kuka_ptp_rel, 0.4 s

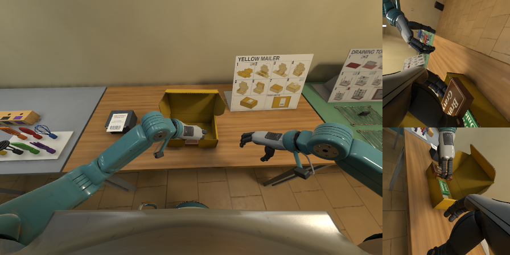R joints -2 64 -10 138 59 -60 1, 338 -240 134, 0 1 -100, 70 71 1, 71, tips 15 4 125, 21 90 125, 4 89 126. L joints 32 20 -50 118 33 -71 -38, 419 -4 122, 50 0 -87, 1 100 0, 53, tips 16 -11 125, 21 -78 125, 4 -79 125. Torso joints 347. Base. Head 0 55. Camera 127 0 592, 58 0 -82, 0 -100 0

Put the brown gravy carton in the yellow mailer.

R: PTP_REL {A1 0.03, A2 -0.01, A3 -0.02, A4 0.07, A5 -0.06, A6 -0.06, A7 0.07}
R: GRIP(71.6)
L: PTP_REL {A1 4.15, A2 -1.91, A3 1.13, A4 -10.24, A5 4.53, A6 4.16, A7 -5.30}
L: GRIP(38.0)
